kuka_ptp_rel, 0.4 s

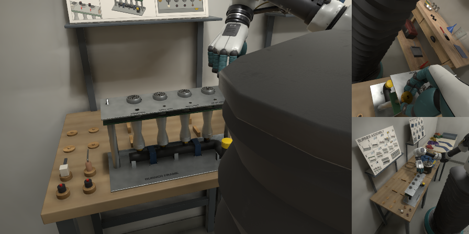R joints 11 35 108 79 -110 -74, 366 -281 194, 0 0 -100, -20 98 0, 21, tips 15 28 125, 24 64 126, 6 63 125, -10 40 66, -22 39 59. Torso joints 462. Base. Camera 52 248 393, 62 -65 -44, -73 -68 -2

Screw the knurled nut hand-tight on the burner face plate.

PTP_REL {A1 -18.15, A2 11.35, A3 14.67, A4 -12.42, A5 34.58, A6 41.67}
GRIP(3.2)
SET_thumb({thumb_x 2.2, thumb_y 16.2, thumb_z -6.1})
SET_index({index_x -0.9, index_y -8.6, index_z -2.8})
SET_middle({middle_x 0.0, middle_y -6.8, middle_z -3.3})
SET_ring({ring_x 0.1, ring_y 0.4, ring_z -4.3})
SET_little({little_x 0.7, little_y 1.0, little_z -2.5})
